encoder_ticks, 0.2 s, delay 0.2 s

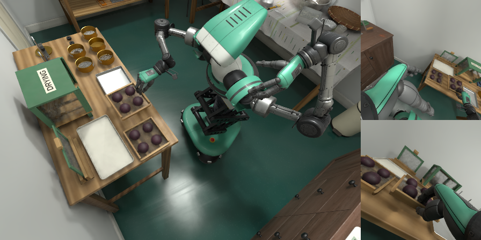R joints 105 54 -79 134 -150 74 -105, 568 -74 75, 46 9 -89, 87 17 47, 3, tips 14 39 124, 23 57 126, 7 58 126, -10 41 58, -21 40 53. L joints 75 116 31 108 -48 110 -74, 244 286 432, 46 -63 -63, -66 -72 24, 96, tips 15 12 123, 21 -106 124, 4 -106 125, -13 -107 122, -28 -104 102. Torso joints 85. Base. Camera 699 576 891, -27 -43 -86, -91 41 8
3240,2661,1146,3577,340,2895,851,3,14,39,124,23,57,126,7,58,126,-10,41,58,-21,40,53,2905,3365,2402,3281,1505,3296,1204,96,15,12,123,21,-106,124,4,-106,125,-13,-107,122,-28,-104,102,85,0,0,2048

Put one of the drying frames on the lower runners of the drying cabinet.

3257,2772,1189,3497,446,2757,721,0,17,57,117,21,44,121,5,45,119,-11,42,56,-21,41,52,2906,3364,2402,3282,1504,3297,1204,96,15,12,123,21,-106,124,4,-106,125,-13,-107,122,-28,-104,102,85,0,0,2048
